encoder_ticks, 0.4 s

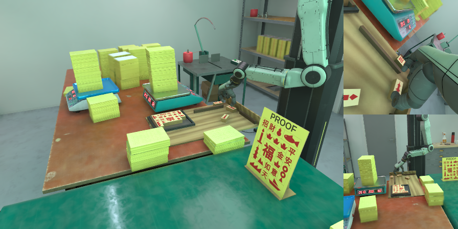R joints 74 -21 112 -22 -61 23, 111 -335 845, -17 4 -98, -8 -100 -3, 40, tips 19 15 142, 19 97 142, 8 53 90, -13 49 80. Torso joints 789. Base. Camera 1111 614 1439, -48 -76 -44, -83 55 -4
2893,1806,3322,1792,1356,2305,40,19,15,142,19,97,142,8,53,90,-13,49,80,789,0,0,2048

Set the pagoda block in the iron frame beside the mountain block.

2972,1774,3328,1860,1446,2138,40,19,16,141,20,97,142,8,53,90,-13,49,79,789,0,0,2048
